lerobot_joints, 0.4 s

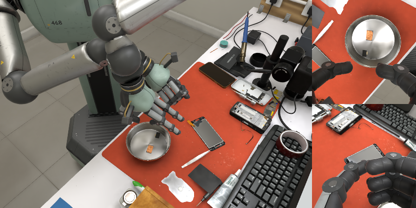R joints 63 -11 -67 95 -59 -42 164, 415 355 163, 25 76 -59, 96 -16 21, 0, tips 0 0 145, 23 11 108, 0 12 108, -23 11 108. L joints -56 147 64 110 -83 18 -132, 511 219 163, 7 17 -98, -39 -90 -18, 30, tips 0 25 129, 23 -103 129, 0 -23 131, -23 -102 129. Torso joints 604. Camera 920 203 738, -64 7 -77, 11 99 0
{"right_j1.pos": 63.3, "right_j2.pos": -10.9, "right_j3.pos": -66.6, "right_j4.pos": 95.3, "right_j5.pos": -59.4, "right_j6.pos": -41.9, "right_j7.pos": 164.4, "right_grip.pos": 0, "right_thumb_x.pos": 0.0, "right_thumb_y.pos": -0.1, "right_thumb_z.pos": 145.3, "right_index_x.pos": 23.0, "right_index_y.pos": 11.2, "right_index_z.pos": 108.2, "right_middle_x.pos": 0.0, "right_middle_y.pos": 11.6, "right_middle_z.pos": 108.4, "right_ring_x.pos": -23.0, "right_ring_y.pos": 11.2, "right_ring_z.pos": 108.2, "left_j1.pos": -55.7, "left_j2.pos": 146.9, "left_j3.pos": 64.4, "left_j4.pos": 110.1, "left_j5.pos": -83.5, "left_j6.pos": 17.7, "left_j7.pos": -132.3, "left_grip.pos": 24, "left_thumb_x.pos": 0.0, "left_thumb_y.pos": 24.9, "left_thumb_z.pos": 128.8, "left_index_x.pos": 23.0, "left_index_y.pos": -102.5, "left_index_z.pos": 129.1, "left_middle_x.pos": 0.0, "left_middle_y.pos": -22.7, "left_middle_z.pos": 130.8, "left_ring_x.pos": -23.0, "left_ring_y.pos": -102.3, "left_ring_z.pos": 129.5, "t1.pos": 603.8}

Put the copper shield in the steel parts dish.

{"done": true}
